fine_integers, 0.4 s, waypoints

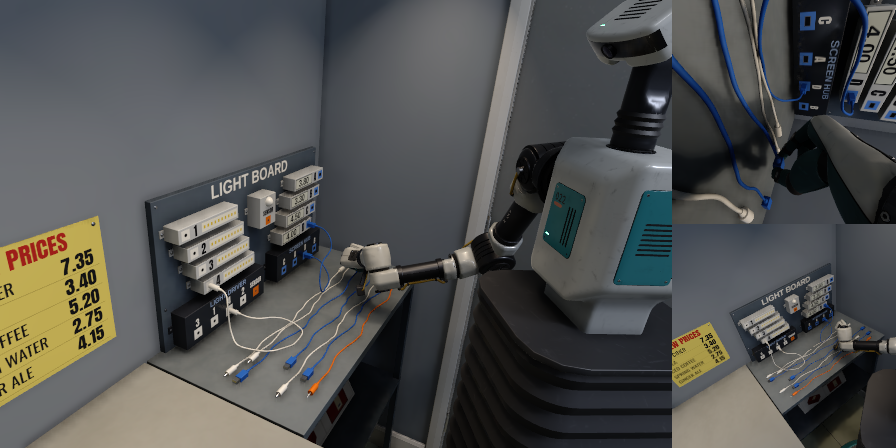R 315 -602 35, -38 -67 -64, 86 -52 3, 4, tips 14 33 125, 16 59 126, 6 45 63, -10 43 55, -22 42 50. Base. Camera 512 654 701, -8 -92 -38, -100 6 6
31483,-60239,3525,21874,12165,-10088,355,1448,3315,12491,1564,5858,12590,648,4482,6274,-1008,4328,5548,-2198,4174,5046,0,0,0

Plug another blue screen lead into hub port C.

32533,-58038,7179,17939,16035,-9974,0,1638,5006,11979,1805,4206,12002,644,4490,6275,-1022,4355,5537,-2158,4175,5039,29,5,7
